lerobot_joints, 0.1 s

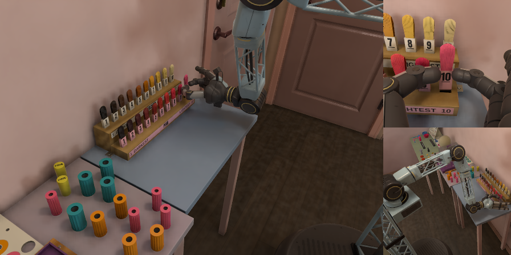R joints 5 82 -23 106 8 -87 112, 775 -330 888, 94 -34 -11, -33 -94 3, 15, tips 0 -21 158, 30 99 175, 0 17 160, -30 103 174. Torso joints 677. Camera 582 703 1464, 13 -79 -60, -98 -19 5
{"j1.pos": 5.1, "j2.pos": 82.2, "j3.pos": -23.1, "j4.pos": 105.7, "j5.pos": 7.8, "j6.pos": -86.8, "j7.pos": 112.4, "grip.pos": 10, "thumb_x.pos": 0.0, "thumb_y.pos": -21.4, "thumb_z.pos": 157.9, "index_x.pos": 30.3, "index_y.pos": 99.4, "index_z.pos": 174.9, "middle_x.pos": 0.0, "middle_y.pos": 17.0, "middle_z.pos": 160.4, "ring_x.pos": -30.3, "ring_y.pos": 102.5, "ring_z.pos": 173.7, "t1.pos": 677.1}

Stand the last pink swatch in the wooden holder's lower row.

{"j1.pos": 5.6, "j2.pos": 83.8, "j3.pos": -22.5, "j4.pos": 103.9, "j5.pos": 9.5, "j6.pos": -89.0, "j7.pos": 111.7, "grip.pos": 0, "thumb_x.pos": 0.0, "thumb_y.pos": -17.1, "thumb_z.pos": 155.6, "index_x.pos": 30.3, "index_y.pos": 99.2, "index_z.pos": 175.0, "middle_x.pos": 0.0, "middle_y.pos": 9.6, "middle_z.pos": 156.7, "ring_x.pos": -30.3, "ring_y.pos": 107.7, "ring_z.pos": 170.1, "t1.pos": 677.3}
